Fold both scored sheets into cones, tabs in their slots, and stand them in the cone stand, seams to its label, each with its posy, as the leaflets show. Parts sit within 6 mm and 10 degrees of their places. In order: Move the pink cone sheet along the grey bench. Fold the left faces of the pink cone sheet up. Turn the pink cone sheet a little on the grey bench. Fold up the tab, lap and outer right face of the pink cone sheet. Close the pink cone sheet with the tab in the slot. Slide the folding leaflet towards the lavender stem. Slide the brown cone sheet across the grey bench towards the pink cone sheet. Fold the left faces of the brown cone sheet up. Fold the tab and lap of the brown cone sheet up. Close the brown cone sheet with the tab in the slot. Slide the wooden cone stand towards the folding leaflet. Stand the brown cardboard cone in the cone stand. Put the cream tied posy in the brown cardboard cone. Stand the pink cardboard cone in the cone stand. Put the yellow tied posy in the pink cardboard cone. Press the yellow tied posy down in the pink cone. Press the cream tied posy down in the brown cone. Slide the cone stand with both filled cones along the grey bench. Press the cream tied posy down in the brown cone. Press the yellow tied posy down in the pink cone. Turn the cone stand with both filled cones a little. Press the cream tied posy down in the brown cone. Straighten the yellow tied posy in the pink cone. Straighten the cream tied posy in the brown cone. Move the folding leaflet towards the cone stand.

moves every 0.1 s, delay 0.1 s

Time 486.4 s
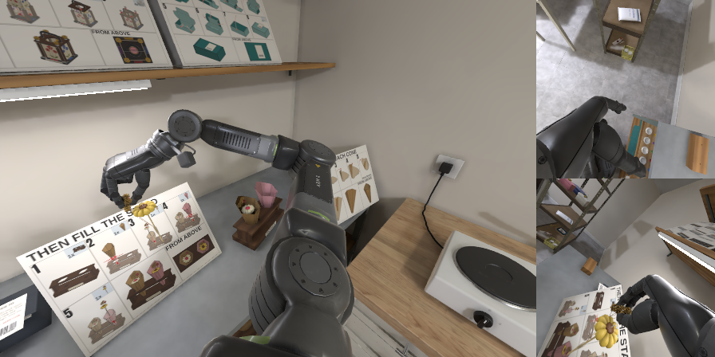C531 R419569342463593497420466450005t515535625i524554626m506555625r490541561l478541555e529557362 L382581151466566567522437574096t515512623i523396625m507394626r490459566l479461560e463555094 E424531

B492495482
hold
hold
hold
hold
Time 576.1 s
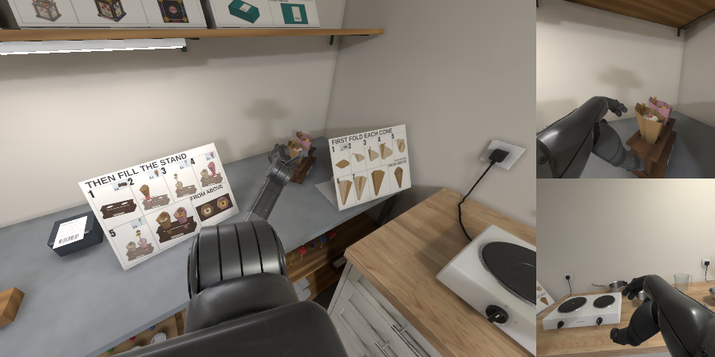C536 R614559169516557580590459511063t515508625i524585625m506585625r490541566l478539560e517552093 L523608438546563563538550423089t515505624i524401626m506401625r490460566l479461560e470620329 E575536

L508477501502513515500
L508477502502514515500
L509477503501513515500
L509477503502513515500
L509477503502513515500
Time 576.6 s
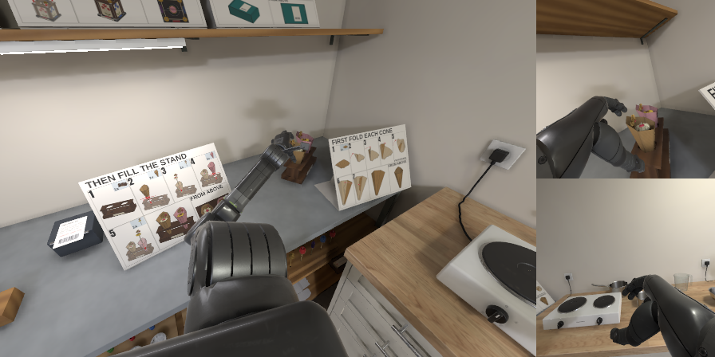C536 R614559169516558580590459511063t515508625i524585625m506585625r490541566l478539560e517552093 L527597439541572555505559419090t515506624i524401625m506401625r490460566l479461560e457604340 E575536

L509478502502513515500
L509479502502513516500
L508482502502513515500
L507485502502513515500
L506488501502513514500e494469511
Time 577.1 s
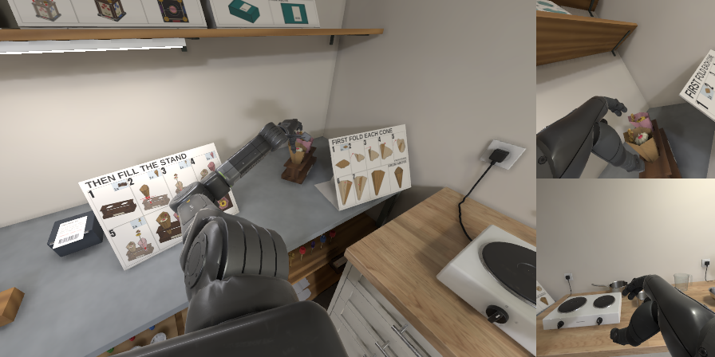C536 R614559169516558580590459511063t515508625i524585625m506585625r490541566l478539560e517552093 L531587440533580550471559425090t515506625i524401625m506401625r490460566l479461560e452586348 E575536

L504492500501508509500
L503496500500503504500
hold
hold
hold
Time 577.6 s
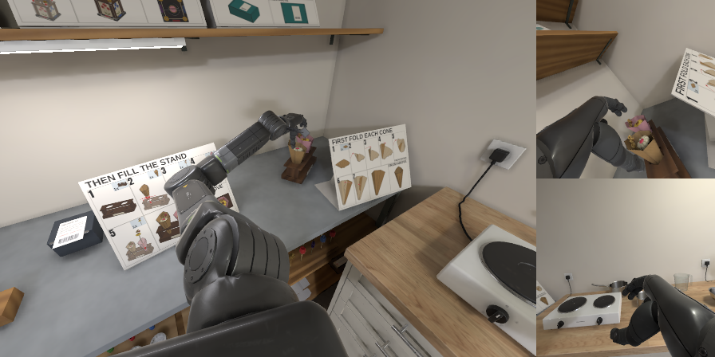C536 R614559169516558580590459512063t515508625i524585625m506585625r490541566l478539560e517552093 L532584440528583548457556429090t515506624i524401625m506401625r490460566l479461560e451580350 E575536

hold
hold
L501499499
hold
L501499499
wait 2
B502503500
B507513500
B515526500
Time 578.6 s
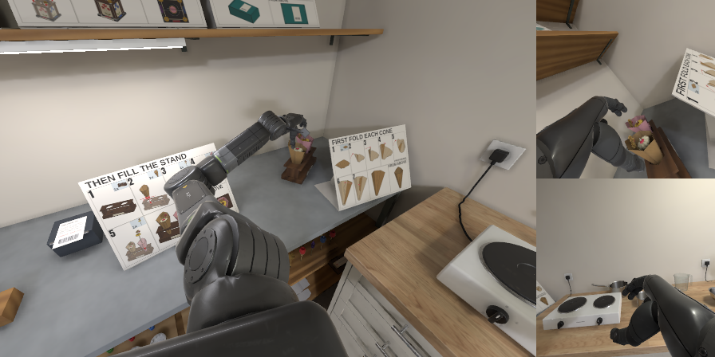C536 R614560169516557581590459511063t515508625i524585625m506585625r490541566l478539560e517552095 L532583440529583548457556429090t515506624i524401625m506401625r490460566l479461560e451581352 E575536

B522538500
B526546501
B528549501
B527548501
B523541500
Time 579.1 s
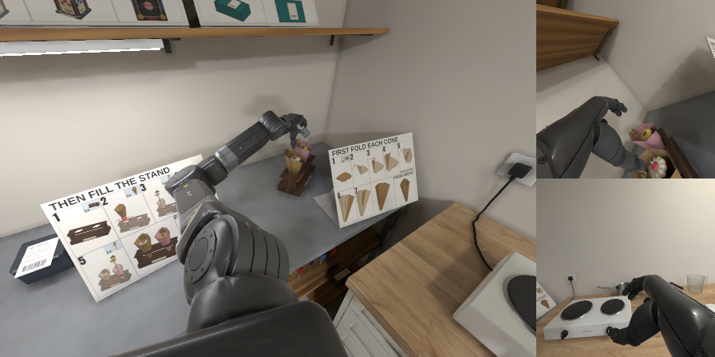C537 R614559169516558580591459512063t515508625i524585625m506585625r490541566l478539560e516552091 L532585439528583547457555429090t515506625i524401625m506401625r490460566l479461560e451580349 E575536

B517530500
B510516500
hold
hold
hold
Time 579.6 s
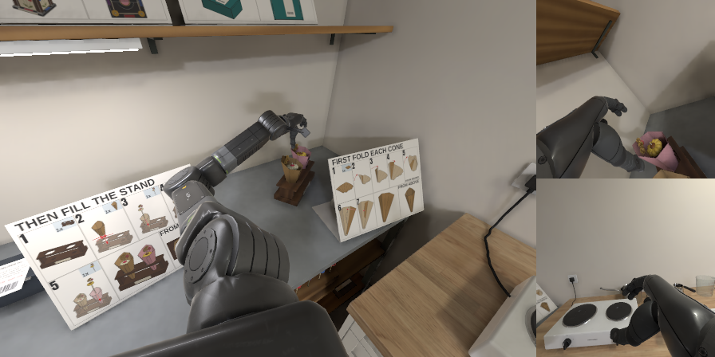C536 R614559168516557580590459511063t515508625i524585625m506585625r490541566l478539560e516553092 L531584439528583548457556429090t515506625i524401625m506401625r490460566l479461560e450581349 E575536

hold
hold
hold
hold
hold
